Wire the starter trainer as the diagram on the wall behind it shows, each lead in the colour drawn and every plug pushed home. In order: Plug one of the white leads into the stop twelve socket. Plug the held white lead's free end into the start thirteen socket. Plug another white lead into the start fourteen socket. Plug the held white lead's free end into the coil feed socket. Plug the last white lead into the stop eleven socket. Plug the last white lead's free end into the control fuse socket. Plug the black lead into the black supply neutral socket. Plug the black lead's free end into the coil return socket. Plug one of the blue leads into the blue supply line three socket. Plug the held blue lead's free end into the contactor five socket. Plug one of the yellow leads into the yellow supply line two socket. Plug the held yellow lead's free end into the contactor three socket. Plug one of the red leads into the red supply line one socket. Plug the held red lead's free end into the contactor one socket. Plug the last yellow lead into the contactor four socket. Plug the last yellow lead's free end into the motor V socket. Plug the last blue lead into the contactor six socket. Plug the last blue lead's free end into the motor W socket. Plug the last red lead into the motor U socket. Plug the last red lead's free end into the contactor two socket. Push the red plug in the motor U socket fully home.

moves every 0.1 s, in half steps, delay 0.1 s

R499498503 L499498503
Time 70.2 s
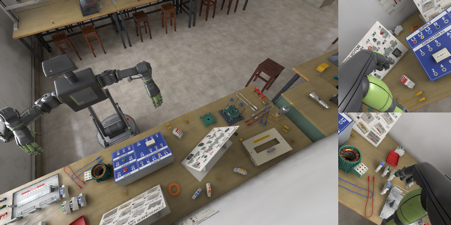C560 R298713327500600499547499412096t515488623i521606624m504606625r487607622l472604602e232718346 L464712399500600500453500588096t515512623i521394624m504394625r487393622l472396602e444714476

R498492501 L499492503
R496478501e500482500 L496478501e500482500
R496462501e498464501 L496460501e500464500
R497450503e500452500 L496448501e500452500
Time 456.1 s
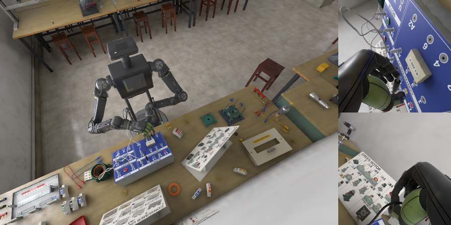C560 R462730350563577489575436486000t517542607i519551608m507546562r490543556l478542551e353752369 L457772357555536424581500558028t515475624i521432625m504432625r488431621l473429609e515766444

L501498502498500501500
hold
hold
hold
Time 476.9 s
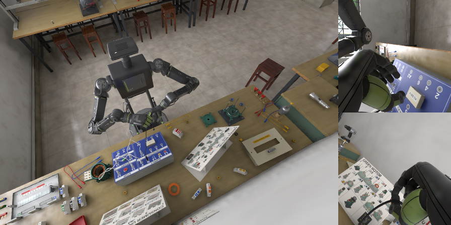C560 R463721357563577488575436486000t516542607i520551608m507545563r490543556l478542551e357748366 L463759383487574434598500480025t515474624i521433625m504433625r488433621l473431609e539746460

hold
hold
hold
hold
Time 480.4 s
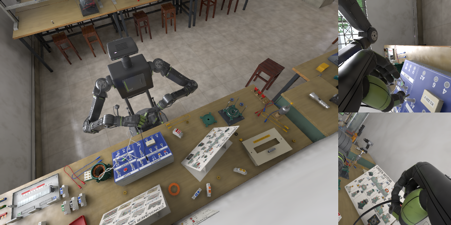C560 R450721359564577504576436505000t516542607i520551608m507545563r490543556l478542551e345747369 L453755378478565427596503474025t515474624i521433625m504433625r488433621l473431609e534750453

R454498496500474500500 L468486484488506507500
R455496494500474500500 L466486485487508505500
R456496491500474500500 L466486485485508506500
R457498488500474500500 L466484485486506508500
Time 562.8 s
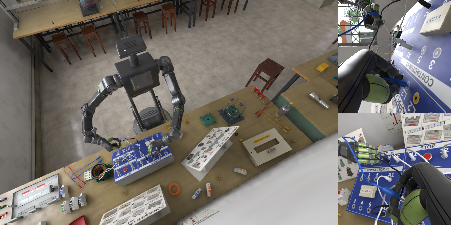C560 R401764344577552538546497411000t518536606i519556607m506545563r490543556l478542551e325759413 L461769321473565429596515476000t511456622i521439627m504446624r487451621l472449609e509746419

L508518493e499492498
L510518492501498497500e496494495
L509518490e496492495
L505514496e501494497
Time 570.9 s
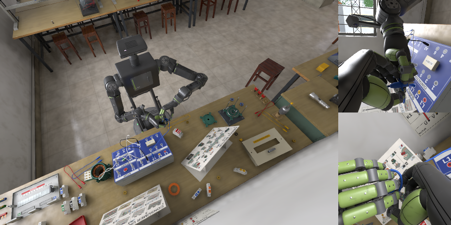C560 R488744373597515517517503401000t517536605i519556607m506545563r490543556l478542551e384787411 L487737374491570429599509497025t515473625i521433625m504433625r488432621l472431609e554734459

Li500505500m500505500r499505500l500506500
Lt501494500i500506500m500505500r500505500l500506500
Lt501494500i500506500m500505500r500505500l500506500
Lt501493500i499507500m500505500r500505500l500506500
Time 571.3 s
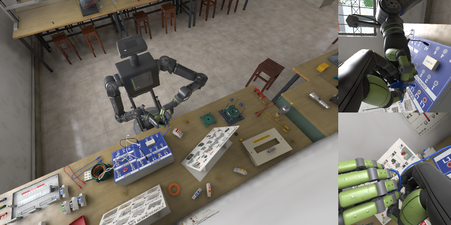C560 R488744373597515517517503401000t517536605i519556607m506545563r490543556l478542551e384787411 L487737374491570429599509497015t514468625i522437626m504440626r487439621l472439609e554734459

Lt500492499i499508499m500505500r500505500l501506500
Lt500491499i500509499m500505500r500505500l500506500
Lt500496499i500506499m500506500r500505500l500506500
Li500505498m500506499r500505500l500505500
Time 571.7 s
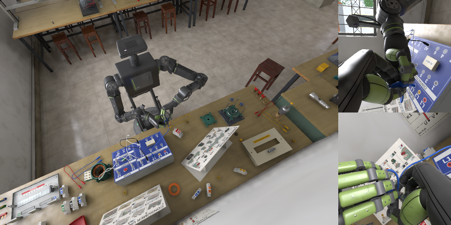C560 R488744373597515517517503401000t517536605i519556607m506545563r490543556l478542551e384787411 L487737374491570429599509497008t515466626i521440627m504446626r487445622l472447610e554734459

Lt501487497i499510497m500502499r500507500
Lt502478494i499514496m501502498
Lt503471490i499518494m501504497
Lt503471489
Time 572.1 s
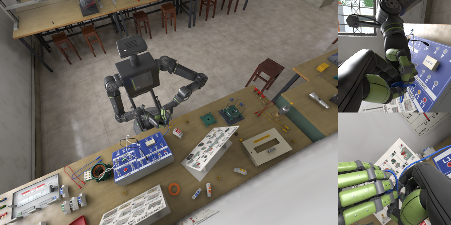C560 R488744373597515517517502401000t517536605i519556607m506545563r490543556l478542551e384787411 L487737374491570429600509497004t515464626i521440627m504448625r487452622l472451610e554734459

Li498519493
Lm500505497
hold
hold
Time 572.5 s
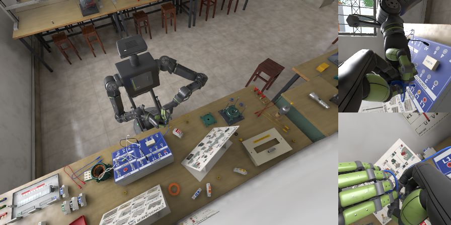C560 R488744373597515517517502401000t516536605i519556607m506545563r490543556l478542551e384787411 L487737374491570429599510497001t514461625i520440627m504449625r487452622l472451610e554734459

Lt503478491i500516494m500503498r500499500l499498500
Lt502492496i501506497m500494500r500492500l499493501
Lt501509499i501493499m500489501r500484500l498480501
Lt501515499i500491498m500484501r500483500l500479500
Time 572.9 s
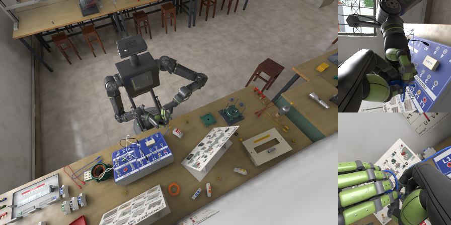C560 R488744373597515517517502401000t516536605i519556607m506545563r490543556l478542551e384787411 L487737374491570429599509497004t514461625i522439627m504446624r487447622l472447610e554734459

Lt501515500i499491499m500487501r501486499l501486499
Lt500510500i499494499r501489499
Lt500503500i500498500l501499499
Lt500499500i500501500m500497500r500496500
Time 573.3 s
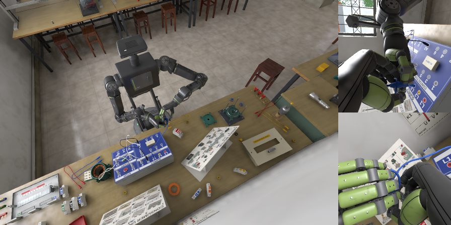C560 R488744373597515517517502401000t517536605i519556607m506545563r490543556l478542551e384787411 L487737374491570430599509497030t515476624i521430625m504433625r488431621l472429610e554734459

L498492507
L499480520r499500501
L498470533
L495468543r499501501
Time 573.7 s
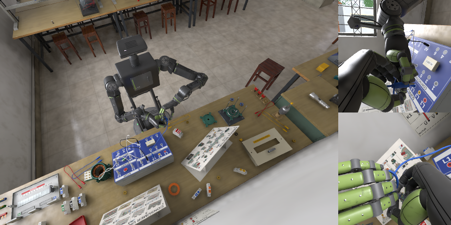C560 R488744373597515517517503401000t517536605i519556607m506545563r490543556l478542551e384787411 L487734376491570429600509497030t515475624i521431625m504430625r488428621l473429609e555732461

L492470552
L490472564m500501500r500502500
R481492490499500509500 L491478555t500497500i500501500r500507500l500505500
R452480469496500523500 Lt500491498i500504499m500502499r500504500l500502500
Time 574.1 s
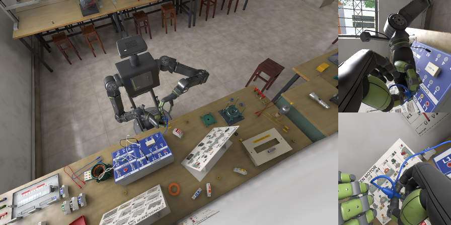C560 R488744373597516517517503401000t517536605i519556607m506545563r490543556l478542551e383787409 L486728388491570429600509497029t515475624i521431625m504430625r487430622l473429609e558729468

R428472452494500534500 Lt500497499i500502500m500501500
R420472447493498539500 L497500497t501490498i500505499m500503500
R419472449494498541500 Lt500501500i500499500m500499500
R421474455494500541500 Lt500493499i500503500m500502500
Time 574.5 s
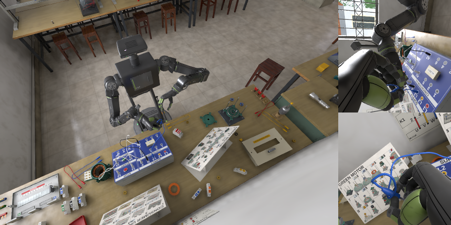C560 R473740363590540516517503401000t517536605i519556607m506545563r490543556l478542551e374775390 L485728389491570429600509497018t516467623i521435625m504432625r487433622l473431609e558729468

R422474457495500538500 Lt499507502i500498501
R422478457496500536500 Lm500501501
R419480456498500535500
R420482458498500535500 Li500499500
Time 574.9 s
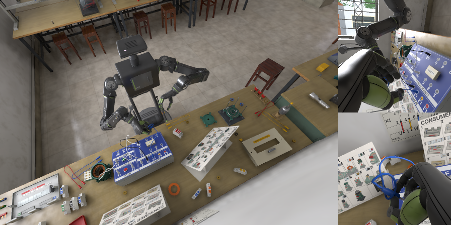C560 R456736353576564515516504401000t517536605i519556607m506545563r490543556l478542551e364760378 L485728389491570429600509497023t515472624i521434625m504433625r487433622l473431609e558729468

R418484458498502533500
R419486460499502532500
R417488463501502532500
R416490465502502529500e453450494
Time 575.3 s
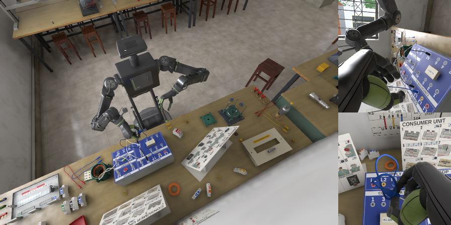C560 R437734344558580514514507401000t517536605i519556607m506545563r490543556l478542551e355748374 L485728389491570429600509497025t515473625i521434625m504433626r487433622l473431609e558729468

R416494465504502526500e438444504 L499498503
R414494466503502525500e442446509
R413496467502502523500e449456513
R414500471504502522500e447454518
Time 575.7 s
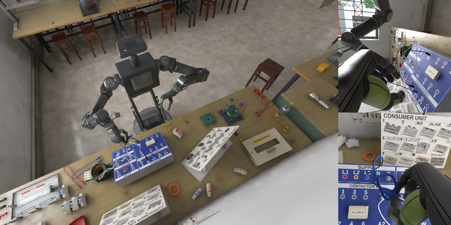C560 R418733336542590515510512401000t517536605i519556607m506545563r490543556l478542551e342738376 L485728389491570429600509497025t515473625i521434625m504433626r487433622l473431609e558729468

R415502472505502519500e450454521
R413500473505502518500
R411504474504502516500
R412506476506502515500
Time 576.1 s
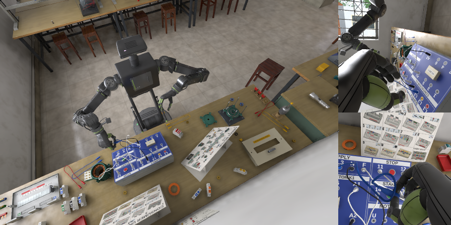C560 R399734330529594519507517402000t517536605i519556607m506545563r490543556l478542551e332730381 L485728389491570429600509497025t515473625i521434625m504433626r487433622l473431609e558729468

R412508478505502513500
R411510480504500511500
R409512481505500509500
R409510481505500507500
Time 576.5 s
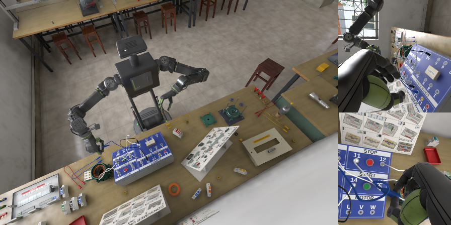C560 R379737324521595523505522403000t517536605i519556607m506545563r490543556l478542551e325726387 L485728389491570429600509497025t515473625i521434625m504433626r487433622l473431609e558729468

R431508488502500506500
R468502495
hold
R503496503
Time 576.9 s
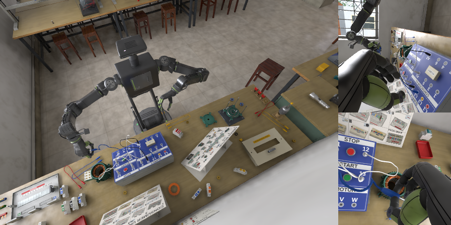C560 R368739322518595525505524403000t517536605i519556607m506545563r490543556l478542551e322724390 L485728389491570429600509497025t515473625i521434625m504433626r487433622l473431609e558729468

R501496504501500502500
hold
R501498504
hold
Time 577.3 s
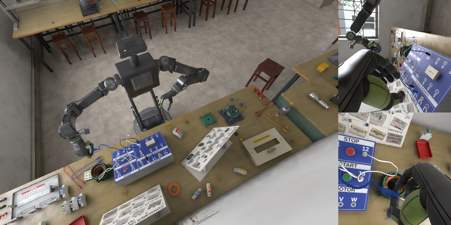C560 R368738322517595525504525403000t517536605i519556607m506545563r490543556l478542551e323724390 L485728389491570429600509497025t515473625i521434625m504433626r487433622l473431609e558729468

hold
L502496506
hold
hold
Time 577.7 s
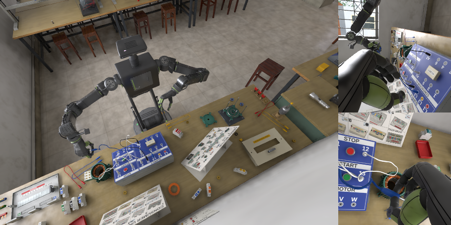C560 R368739322517595525504525403000t517536605i519556607m506545563r490543556l478542551e323724390 L485728390491570429600509497025t515473625i521434625m504433626r487433622l473431609e558729469

L501498504
hold
B499500500
B490500500
B476500500
B465500500
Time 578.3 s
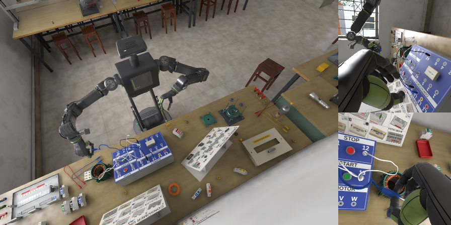C560 R367739324517595526504525403000t517536605i519556607m506545563r490543556l478542551e320723394 L484728392491571430599510497025t515473625i521434625m504433626r487433622l473431609e556729473

B464500500
B474500500
R504502494
R512508481502500499500
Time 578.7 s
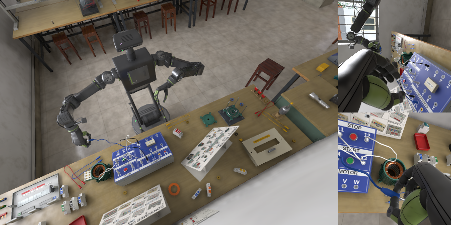C560 R360737339518595524504524403000t517536605i519556607m506545563r490543556l478542551e316724404 L477726407492569429600509497025t515473625i521434625m504433626r487433622l473431609e552729483

R512508481
hold
hold
hold
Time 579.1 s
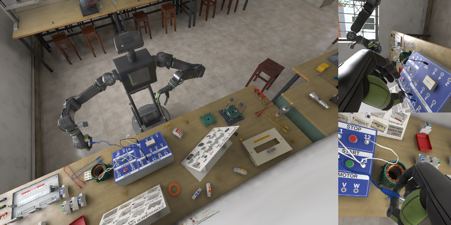C560 R362739334518595525504525403000t517536605i519556607m506545563r490543556l478542551e316723403 L479728402491570430600509497025t515473625i521434625m504433626r487433622l473431609e552729482

hold
hold
hold
hold
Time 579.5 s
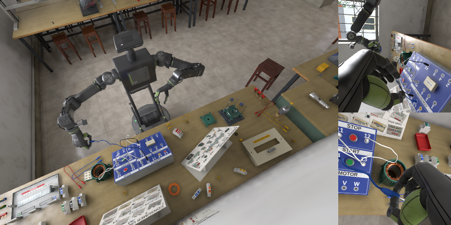C560 R361739335518595525504525403000t517536605i519556607m506545563r490543556l478542551e316724403 L479727403491570429600509497025t515473625i521434625m504433626r487433622l473431609e552729482

hold
hold
hold
hold
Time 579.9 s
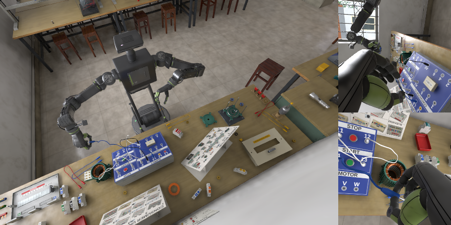C560 R361739335518595525504524403000t517536605i519556607m506545563r490543556l478542551e316724403 L478727403491570429600509497025t515473625i521434625m504433626r487433622l473431609e552729482

hold
hold
hold
R507496506501500497500
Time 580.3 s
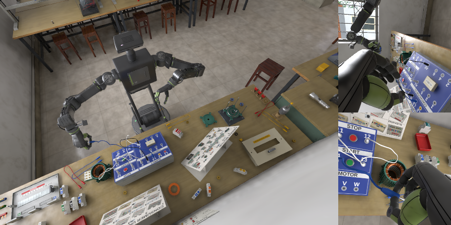C560 R361739335518595525504525403000t517536605i519556607m506545563r490543556l478542551e316724403 L479728403491570429600509497025t515473625i521434625m504433626r487433622l473431609e552729482

R539488519510498488500 L497498499501500502500
R574478532519496476500 L493498494503502501500
R593476537521494471500 L494498489503502503500
R596478539520494469500e522510479 L494498489503502503500
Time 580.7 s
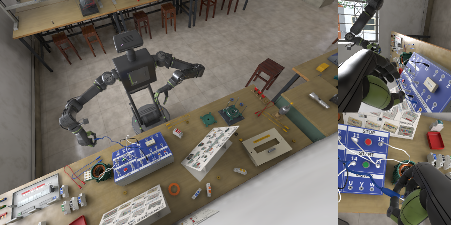C560 R375735341531588535511534407000t517536605i519556607m506545563r490543556l478542551e321727398 L477727401490571431599510496025t515473625i521434625m504433626r487433622l473431609e551729479

R595482541520494467500e516508485 L493500492503502503500
R594484544518494468500 L492498495503504503500
R595488543513494467500 L492498495
R597490542509496467500 L493498492501502504500
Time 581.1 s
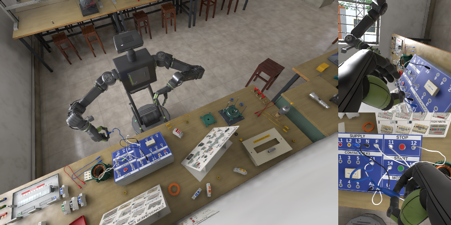C560 R396732350548574547524541412000t517536605i519556607m506545563r490543556l478542551e325731395 L475728399487573433599513494025t515473625i521434625m504433626r487433622l473431609e550730476

R597496542507498467500 L494498489503502503500
R596498545502500467500e526546496 L493498492503502503500
R596502545498502467500e525556503 L493498492503502503500
R596506545494506468500e524556508 L493498492503502503500
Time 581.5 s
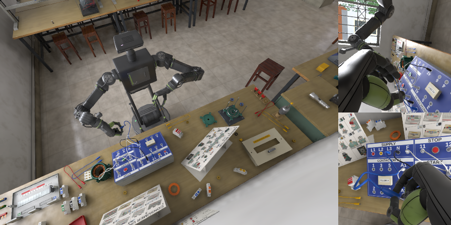C560 R417732359564559549533536413000t517536605i519556607m506545563r490543556l478542551e330741395 L474728397484574435599515493025t515473625i521434625m504433626r487433622l473431609e549731473

R594510544492510469500e524558512 L493498492503502503500
R594512546491514469500 L493498492
R594518546489518470500 L490498491503502503500
R595520547489520470500 L490498491503504503500
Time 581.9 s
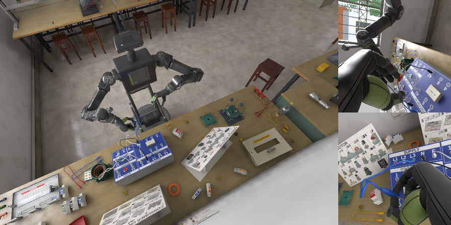C560 R438734367580546538531522408000t517536605i519556607m506545563r490543556l478542551e336753398 L472728395482575437598517492025t515473625i521434625m504433626r487433622l473431609e547731469

R595524547489522470500 L492498490
R595528547488526468500e587602542 L493498492501502502500
R595530547488528468500e606614567 L493498492503502503500
R587528544489528472500 L493500492503502503500
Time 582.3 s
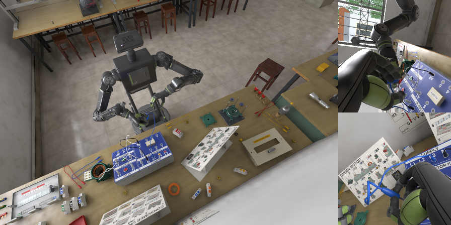C560 R459739376594528519517509402000t517536605i519556607m506545563r490543556l478542551e353774407 L470728392479576439598520490025t515473625i521434625m504433626r487433622l473431609e545731466

R556516528492518484500
R519506512 L498498501
hold
hold
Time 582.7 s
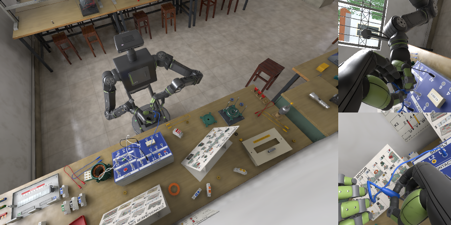C560 R467741380597522510510504401000t517536605i519556607m506545563r490543556l478542551e363782415 L469728391478577440597520490025t515473625i521434625m504433626r487433622l473431609e545731465

hold
hold
hold
hold
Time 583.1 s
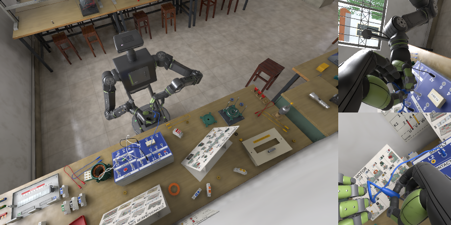C560 R466741380597522510510504401000t517536605i519556607m506545563r490543556l478542551e363781415 L469728391478577440597520490025t515473625i521434625m504433626r487433622l473431609e545731465

R498498501
hold
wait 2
R511494513501500497500 L511494517
R523488526 L523488532
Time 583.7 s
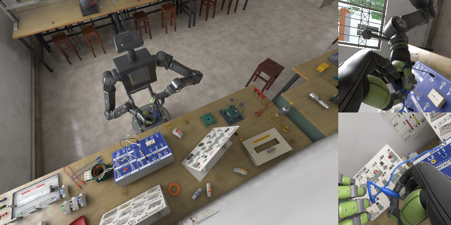C560 R466741380597522510510504401000t517536605i519556607m506545563r490543556l478542551e362781414 L469728392478577440597520490025t515473625i521434625m504433626r487433622l473431609e545731465

R529484532 L529484538
R529484532501500497500 L529484538
R528484528 L529484536
R526484529 L526486535
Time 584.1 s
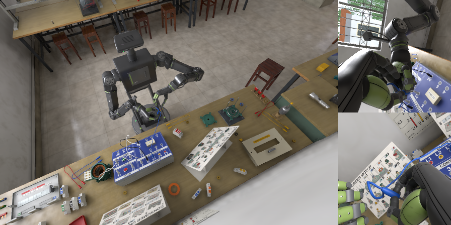C560 R473738386597520511510505401000t517536605i519556607m506545563r490543556l478542551e373784417 L477725400478576439597520490025t515473625i521434625m504433626r487433622l473431609e549730474

R524484529502502499500e541502502 L526486535
R526486529e533496492 L526486535
R527484531501500497500e525490480 L526486535
R527486531e523486476 L528484534
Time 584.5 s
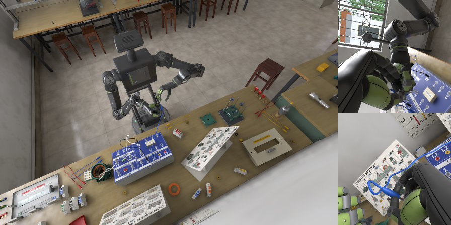C560 R479735392598519510509506401000t517536605i519556607m506545563r490543556l478542551e381783415 L483722408478576439597520490025t515473625i521434625m504433626r487433622l473431609e552729483

R524486529501500497500e522484474 L526484535
R523486526e523484476 L524486534
R513490517e516490485 L515492522
R503496507e506496493
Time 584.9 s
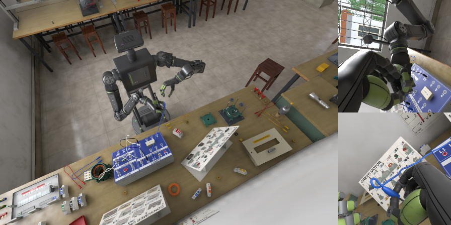C560 R484733397598517510509507401000t518536605i519556607m506545563r490543556l478542551e385781411 L488720414478576439597520490025t515473625i521434625m504433626r487433622l473431609e554728491

L496498500
hold
hold
hold
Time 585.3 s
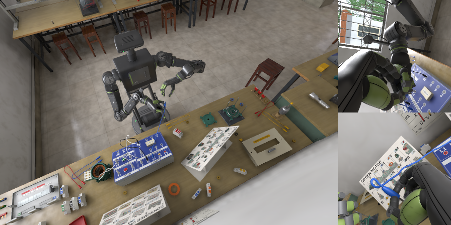C560 R484733397598517510509507401000t518536605i519556607m506545563r490543556l478542551e385781411 L488720414478576439597520490025t515473625i521434625m504433626r487433622l473431609e554728490

hold
R497496503 L496498501
hold
L494498500
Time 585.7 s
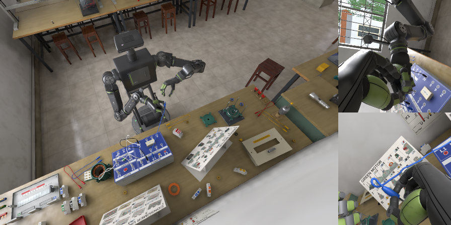C560 R484733398598517510509507401000t518536605i519556607m506545563r490543556l478542551e385781411 L488720414478576439597520490025t515473625i521434625m504433626r487433622l473431609e554728490

hold
hold
hold
hold
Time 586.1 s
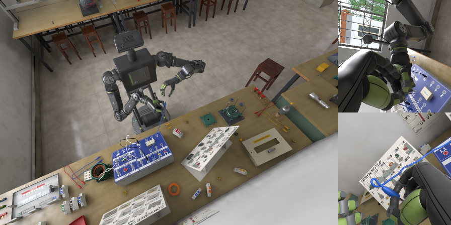C560 R484733398598517510509507401000t518536605i519556607m506545563r490543556l478542551e385781411 L488720414478576439597520490025t515473625i521434625m504433626r487433622l473431609e554728490

L498498501
hold
hold
hold
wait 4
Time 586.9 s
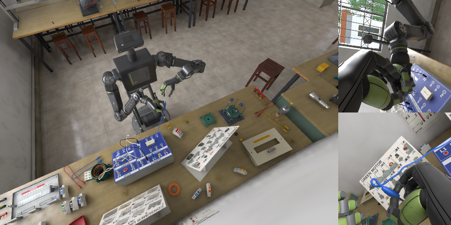C560 R484733398598517510509507401000t518536605i519556607m506545563r490543556l478542551e385781411 L488720414478576439597520490025t515473625i521434625m504433626r487433622l473431609e554728490

hold
Rt500510495i502489494
hold
hold
hold
